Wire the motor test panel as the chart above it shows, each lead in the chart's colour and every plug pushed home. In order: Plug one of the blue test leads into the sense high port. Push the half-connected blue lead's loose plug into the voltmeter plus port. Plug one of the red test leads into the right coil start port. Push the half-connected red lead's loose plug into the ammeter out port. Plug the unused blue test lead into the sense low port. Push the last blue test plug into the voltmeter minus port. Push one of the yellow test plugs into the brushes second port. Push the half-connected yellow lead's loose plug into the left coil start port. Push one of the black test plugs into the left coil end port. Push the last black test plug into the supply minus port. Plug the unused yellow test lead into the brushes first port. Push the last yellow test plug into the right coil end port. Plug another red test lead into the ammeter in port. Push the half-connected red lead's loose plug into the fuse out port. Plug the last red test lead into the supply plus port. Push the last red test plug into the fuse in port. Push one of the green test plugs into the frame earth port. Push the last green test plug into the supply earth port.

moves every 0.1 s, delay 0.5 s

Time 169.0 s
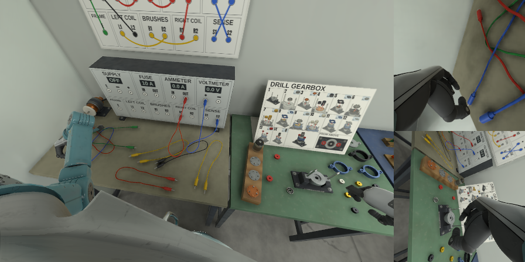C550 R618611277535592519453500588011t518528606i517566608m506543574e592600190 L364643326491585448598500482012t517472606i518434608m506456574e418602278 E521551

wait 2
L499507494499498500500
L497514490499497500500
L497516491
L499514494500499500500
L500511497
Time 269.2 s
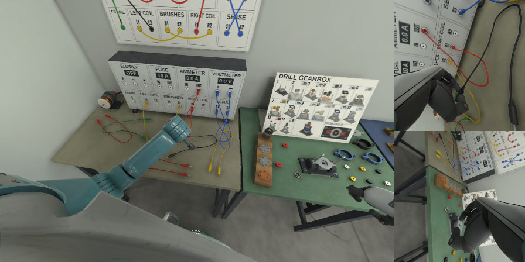C550 R618611277535592519453500588011t518528606i517566608m506543574e592599190 L468631356449585510482500402002t518466607i519443608m506455563e434605281 E521551

B529532501
B523526501
B513514501
hold
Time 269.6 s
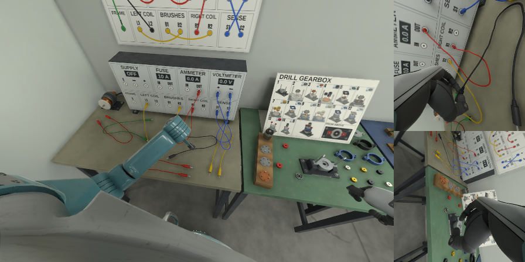C550 R618611277535592519453499588011t518528606i517566608m506543574e591600193 L467631357449585510482501402002t518466607i519443608m506455563e432605285 E521551

hold
hold
hold
hold
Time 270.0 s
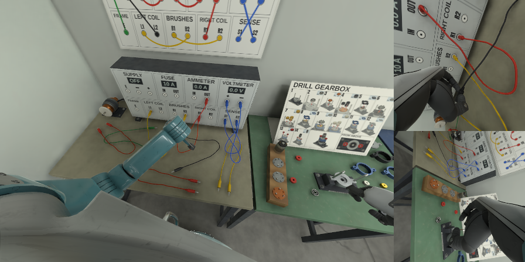C550 R618611276535592518453500588011t518528606i517566608m506543574e593599190 L468632356449585509482500402002t518466607i519443608m506455563e434605281 E521551

hold
hold
hold
L499499501500501500500
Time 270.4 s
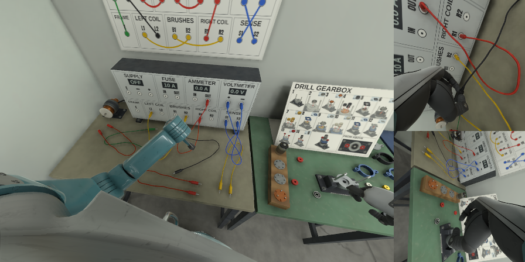C550 R618611277535592519453500588011t518528606i517566608m506543574e592599190 L468631356449585510482501402002t518466607i519443608m506455563e434605282 E521551

L498493502500505500500
L496486503500511500500
L492480506500519499500
L489479509499527499500
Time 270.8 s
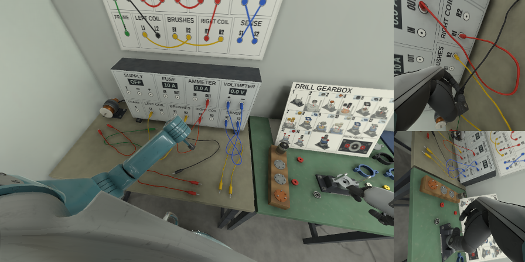C550 R618611277535592519453500588011t518528606i517566608m506543574e592599190 L467631356449585510482501402002t518466607i519443608m506455563e434605281 E521551

L487485511499532500500t500495497i501505497
L486492511500534500500t500494497i501506497
L486497511500534499500t500493496i501507496
L487499511499534499500t500491496i501508496
